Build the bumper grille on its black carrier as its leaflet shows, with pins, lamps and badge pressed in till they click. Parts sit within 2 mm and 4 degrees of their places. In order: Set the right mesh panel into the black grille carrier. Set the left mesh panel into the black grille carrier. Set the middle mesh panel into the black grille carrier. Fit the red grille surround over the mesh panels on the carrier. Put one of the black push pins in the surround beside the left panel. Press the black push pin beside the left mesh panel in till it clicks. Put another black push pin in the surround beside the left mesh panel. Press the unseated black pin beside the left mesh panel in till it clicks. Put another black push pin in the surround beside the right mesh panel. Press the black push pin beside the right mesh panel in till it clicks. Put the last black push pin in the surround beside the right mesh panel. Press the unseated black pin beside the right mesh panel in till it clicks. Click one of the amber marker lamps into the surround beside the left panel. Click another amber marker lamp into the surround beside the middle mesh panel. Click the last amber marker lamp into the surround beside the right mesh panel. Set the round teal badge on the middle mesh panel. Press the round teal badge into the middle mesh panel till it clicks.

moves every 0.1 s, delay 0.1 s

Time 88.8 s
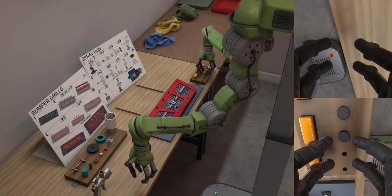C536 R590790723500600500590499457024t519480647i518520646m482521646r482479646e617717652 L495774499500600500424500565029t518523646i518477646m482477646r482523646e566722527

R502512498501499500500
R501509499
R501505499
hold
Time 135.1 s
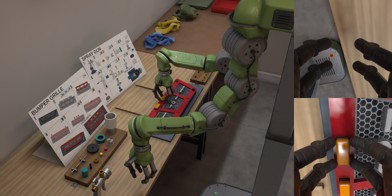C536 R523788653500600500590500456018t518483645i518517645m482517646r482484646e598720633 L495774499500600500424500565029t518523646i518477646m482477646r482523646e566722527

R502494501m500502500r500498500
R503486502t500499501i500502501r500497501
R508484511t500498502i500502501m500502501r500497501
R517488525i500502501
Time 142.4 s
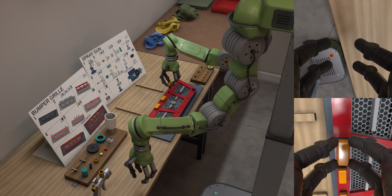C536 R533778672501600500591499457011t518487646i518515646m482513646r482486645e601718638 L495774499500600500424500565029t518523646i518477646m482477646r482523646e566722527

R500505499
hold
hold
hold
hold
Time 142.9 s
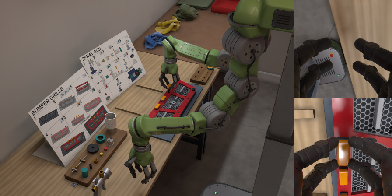C536 R532780671500600500591500457011t518487646i518515646m482513646r482486645e601719637 L495774499500600500424500565029t518523646i518477646m482477646r482523646e566722527

hold
R501500501
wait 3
R502503501500498500500
R502507501500496500500
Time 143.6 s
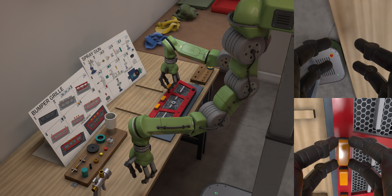C536 R532780672500600500591500458011t518487646i518515646m482513646r482486645e601719638 L495774499500600500424500565029t518523646i518477646m482477646r482523646e566722527

R501508500
R501507500
R501508500
R501509500500500501500
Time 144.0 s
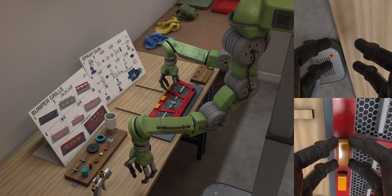C536 R532784672501600500592499461011t518487646i518515646m482513646r482486645e601719638 L495774499500600500424500565029t518523646i518477646m482477646r482523646e566722527

R501509500
R501509501
R501510500
R501509500
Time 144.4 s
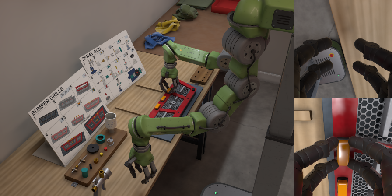C536 R532788672500600500592500461011t518487646i518515646m482513646r482486645e601720638 L495774499500600500424500565029t518523646i518477646m482477646r482523646e566722527

R502510500
R502512500
R502512500
hold
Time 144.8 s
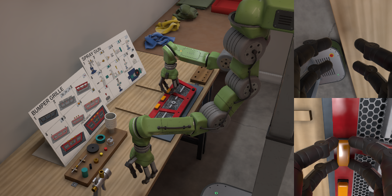C536 R532789672499600500592501461011t518488645i518515645m482513646r482486645e600720638 L496774499500600500424500565029t518523646i518477646m482477646r482523646e566722527

hold
R502507500
R502502500
R502500500
R502498500
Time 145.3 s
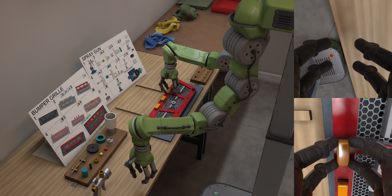C536 R532788672500600500592500461011t518488645i518515645m482513646r482486645e601720638 L495774499500600500424500565029t518523646i518477646m482477646r482523646e566722527

R502497500
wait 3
Rt500518491i500474487m500473486r500526487
Rt500506498i500490497m500490497r500509497
Rt500499500i500501500m500501500r500499500
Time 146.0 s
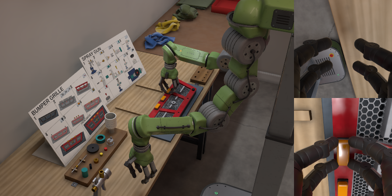C536 R532788672500600500592500461011t518487646i518515645m482513646r482486646e601720637 L495774499500600500424500565029t518523646i518477646m482477646r482523646e566722527

Rt500499500
Rt500499499i500501499m500501499r500499499
Rt500499499i500502499m500502499r500499499
Rt500495500i500506500m500507500r500495500
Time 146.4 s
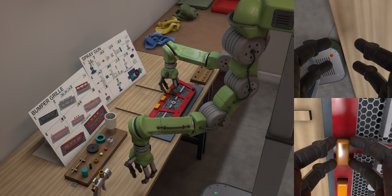C536 R532788672500600500592500461016t518484646i518517646m482515646r482483646e601720637 L495774499500600500424500565029t518523646i518477646m482477646r482523646e566722527

Rt500488500i500512500m500512500r500488500
Rt500485501i500514501m500515501r500486501
Ri500510501m500511500
hold
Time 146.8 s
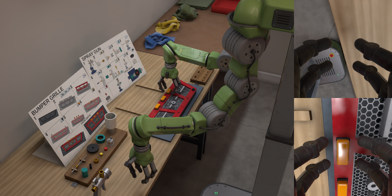C536 R532788672500600500592500461042t518471646i518529646m482528647r482471646e601720638 L495774499500600500424500565029t518523646i518477646m482477646r482523646e566722527

hold
R501499501m500501500
R503492502
R506485505
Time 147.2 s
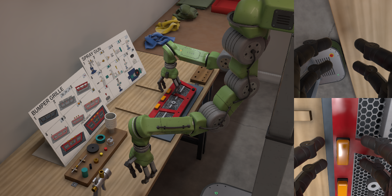C536 R532787672500600500592500461048t518468647i518532647m482532646r482468647e601720638 L495774499500600500424500565029t518523646i518477646m482477646r482523646e566722527

R516487515
R526492526
R533496533500501499500
R535497536
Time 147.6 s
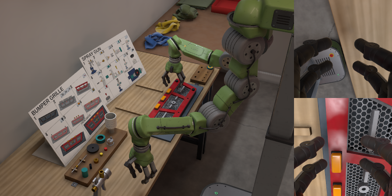C536 R540782680499600500592500461048t518468647i518532647m482532646r482468647e605720638 L495774499500600500424500565029t518523646i518477646m482477646r482523646e566722527

R536498538
R537499537
R536499537500501500500
R536499537
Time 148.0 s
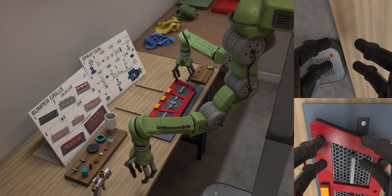C536 R555782696500600499592500460048t518468647i518532647m482532646r482468647e610720641 L495774499500600500424500565029t518523646i518477646m482477646r482523646e566722527

R536500537
R536500537
R536501537501501499500
R535501537
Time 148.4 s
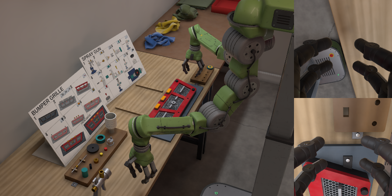C536 R571782713499600499591500459048t518468647i518532647m482532646r482468647e612719647 L495774499500600500424500565029t518523646i518477646m482477646r482523646e566722527

R535501536
R536501536
R536502536501501500500
R535504536
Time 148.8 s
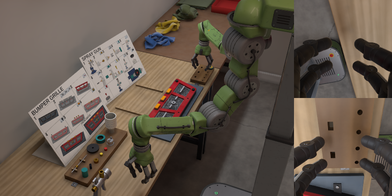C536 R586783729500600499591500458048t518468647i518532647m482532646r482468647e614716656 L495774499500600500424500565029t518523646i518477646m482477646r482523646e566722527

R532506532
R527508526
R516511516
R507512507
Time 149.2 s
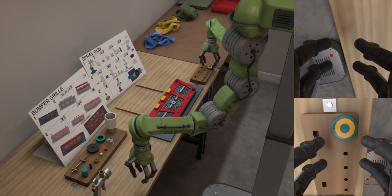C536 R599787742500600499591500458048t518468647i518532647m482532646r482468647e617713667 L495774499500600500424500565029t518523646i518477646m482477646r482523646e566722527

R503507501
R501501499
hold
hold
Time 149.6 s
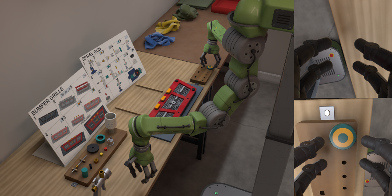C536 R600789743500600500591500458048t518468647i518532647m482532646r482468647e617713669 L495774499500600500424500565029t518523646i518477646m482477646r482523646e566722527

hold
hold
hold
R500499499
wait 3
R501505499
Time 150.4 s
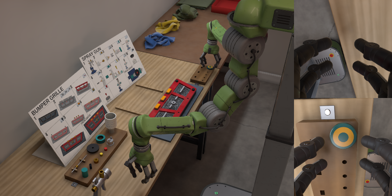C536 R600789743500600500591500458048t518468647i518532647m482532646r482468647e617713669 L495774499500600500424500565029t518523646i518477646m482477646r482523646e566722527

R501511498500501500500
R501512498
R501510499
hold
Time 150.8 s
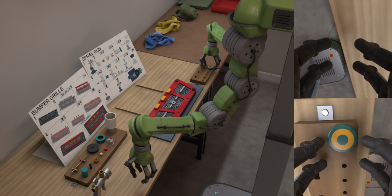C536 R600793742500600500590500457048t518468647i518532647m482532646r482468647e617713669 L495774499500600500424500565029t518523646i518477646m482477646r482523646e566722527

R501501499
hold
hold
Rt500505500i500495500m500495500r500505500
hold
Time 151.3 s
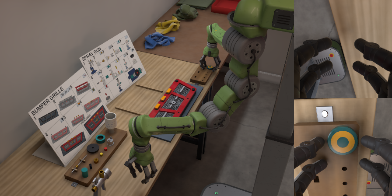C536 R600794743500600500590500457048t518468647i518532647m482532646r482468646e617713670 L495774499500600500424500565029t518523646i518477646m482477646r482523646e566722527

Rt500505500i500495500m500495500
Rt500505500i500495500m500495500r500505500
Rt500501500i500499500m500496500
Rt500501499m500500501r500501500
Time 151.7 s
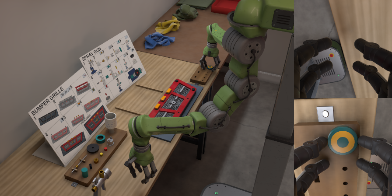C536 R599794743500600500590501457039t518472647i518528647m482527646r482472646e617713670 L495774499500600500424500565029t518523646i518477646m482477646r482523646e566722527

Rt500505498i500494498m500496499r500504499
Rt500507498i500491498m500494498r500506498
R501499499
R500495499
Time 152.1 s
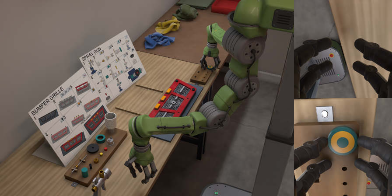C536 R600794743500600500590500457038t518473646i518527646m482524646r482476645e617713670 L495774499500600500424500565029t518523646i518477646m482477646r482523646e566722527

R500491499r500501500
R500489499t500504499i500495499m500501500r500498501
R499485497
R497481493
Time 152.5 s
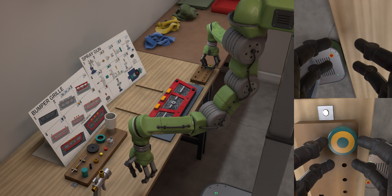C536 R600791743500600500590500457038t518473646i518527647m482520645r482479645e617713669 L495774499500600500424500565029t518523646i518477646m482477646r482523646e566722527

R491480484
R481483470
R474487459
R472492455i500493498m500499500r500501500
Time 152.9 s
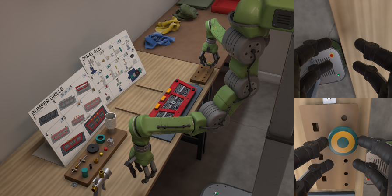C536 R595784736500600501590501457038t518473646i518527647m482522645r482478645e617715661 L495774500500600500424500565029t518523646i518477646m482477646r482523646e566722527

R471495454t500505499i500492498m500498500
R471496454t500506499i500491498m500497500r500503500
R472498454
R472499454
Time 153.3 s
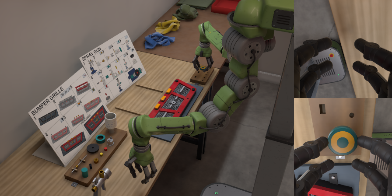C536 R582781716500600501590500457038t518473646i518527646m482520645r482479645e617719647 L495774499500600500424500565029t518523646i518477646m482477646r482523646e566722527

R471500454
R471499454
R471500454
R471500454
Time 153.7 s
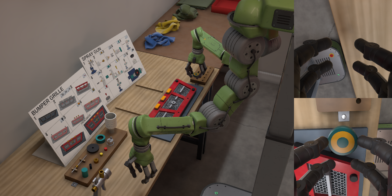C536 R570780696500600501590500457037t518473647i518527646m482519645r482481645e618721636 L495774499500600500424500565029t518523646i518477646m482477646r482523646e566722527

R472500454e501498489 Le500501500
R472500455
R471500455
R472500454
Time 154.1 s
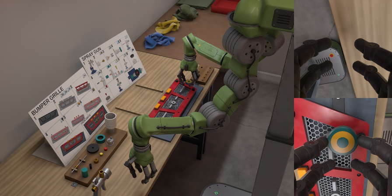C536 R559780679501600501590500457037t518473647i518527646m482519645r482481645e619721631 L495774499500600500424500565029t518523646i518477646m482477646r482523646e566722527

R472500455
R471500455
R472500456
R475499460
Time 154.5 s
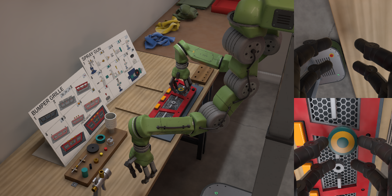C536 R546780659500600501590500457037t518473647i518527646m482519645r482481645e616721629 L495774499500600500424500565029t518523646i518477646m482477646r482523646e566722527

R481502469
R489506481
R496506492
R499503498t500505499i500493498m500501500r500498500
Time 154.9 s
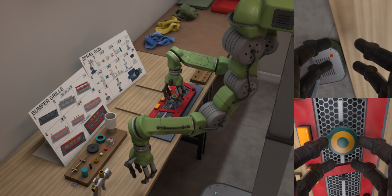C536 R536781643500600501590500457037t518473647i518527646m482519645r482481645e611721628 L495774499500600500424500565029t518523646i518477646m482477646r482523646e566722527

R501501500t500504499i500494499m500503500r500497500
hold
hold
hold
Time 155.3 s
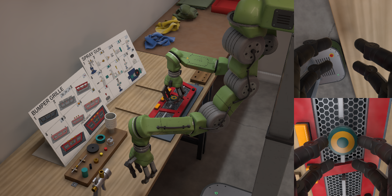C536 R535782643500600500590500457038t518473647i518527646m482520645r482479645e611722628 L495774499500600500424500565029t518523646i518477646m482477646r482523646e566722527

hold
R501500501
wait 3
R501501501500499500500
R501503501
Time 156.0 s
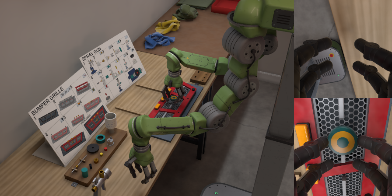C536 R535783643500600500590500457038t518473647i518527647m482521645r482478645e611722628 L495774499500600500424500565029t518523646i518477646m482477646r482523646e566722527

R501506501
R501508501
R501508500
R501506500
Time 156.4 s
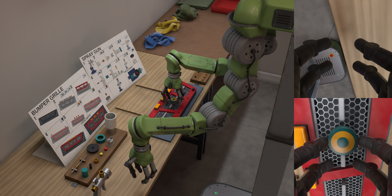C536 R535786643500600500591500458038t518473647i518527647m482521645r482478645e611722628 L495774499500600500424500565029t518523646i518477646m482477646r482523646e566722527

R502506500
R502505500
hold
hold
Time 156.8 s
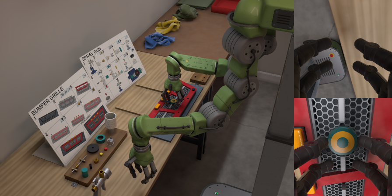C536 R535788643500600500591500458038t518473647i518527647m482521645r482478645e611723628 L495774499500600500424500565029t518523646i518477646m482477646r482523646e566722527

R501500501
hold
Rt500503499i500495499
Rt500501500i500498500
Rt500499500i500501500
Rt500499500i500501500m500502500r500498500
Rt500498500i500502500m500503500r500497500
Rt500497500i500503500m500504500r500496500
hold
Rt500499500i500501500m500505501r500496501
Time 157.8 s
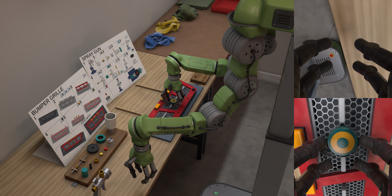C536 R535788643500600500591500458043t518470647i518530647m482524645r482475645e611723628 L495774499500600500424500565029t518523646i518477646m482477646r482523646e566722527

R501498500r500496501
R501493500m500504501
R501488500
R501489500r500499500
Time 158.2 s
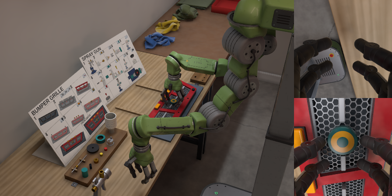C536 R535788643500600500591500458045t518469647i518531647m482528646r482471646e611723628 L495774499500600500424500565029t518523646i518477646m482477646r482523646e566722527

R501494500r500499500
hold
R501499500
hold
hold
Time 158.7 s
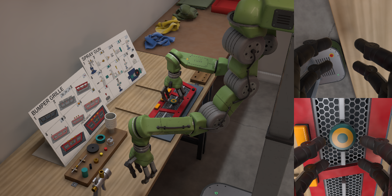C536 R535784643500600500591500458045t518469647i518531647m482530646r482470646e611722628 L495774499500600500424500565029t518523646i518477646m482477646r482523646e566722527

Rt500503500i500497500m500498500r500502500
R501499501t500508500i500491500m500492500r500508500
Rt500512500i500488500m500489500r500512500
Rt500505500i500495500m500495500r500505500
Rt500507498i500490497m500491498r500509498
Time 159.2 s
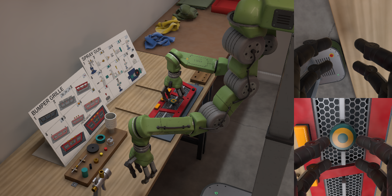C536 R535784643500600500591500458030t518477647i518523647m482523646r482476646e611722628 L495774499500600500424500565029t518523646i518477646m482477646r482523646e566722527

Rt500502500i500497500m500499500r500502500
Rt500503499i500496499m500497499r500504499
Rt500510497i500486495m500486495r500514495
Rt500499500i500500501m500501500r500499500
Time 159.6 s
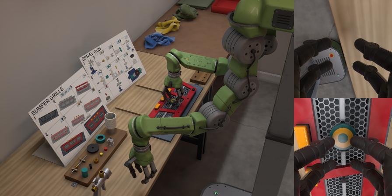C536 R535784643500600500591500458019t518482646i518517646m482518646r482482646e611722628 L495774499500600500424500565029t518523646i518477646m482477646r482523646e566722527

Rt500506498i500491497m500491497r500509497
R501500500t500496502i500507503m500506503r500494503
R501502500m500504503
R500505500499500500500
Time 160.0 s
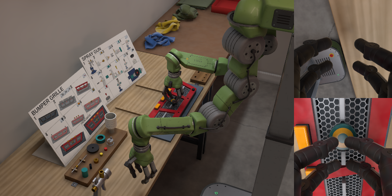C536 R535784643500600500591500458007t518487644i518510644m482512643r482489644e611722628 L495774499500600500424500565029t518523646i518477646m482477646r482523646e566722527

R500507500
R501508501
R502509501
R503512500
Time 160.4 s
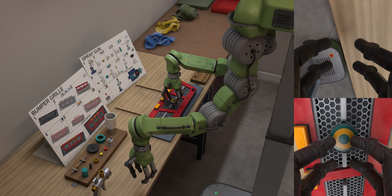C536 R535786643500600499591500458018t518483646i518517646m482517647r482483646e610722628 L495774499500600500424500565029t518523646i518477646m482477646r482523646e566722527

Ri500499501
Ri500501501m500498499r500501500
R502510501t500505499i500496500m500492498r500506498
Rt500509497i500490497m500486495r500513495
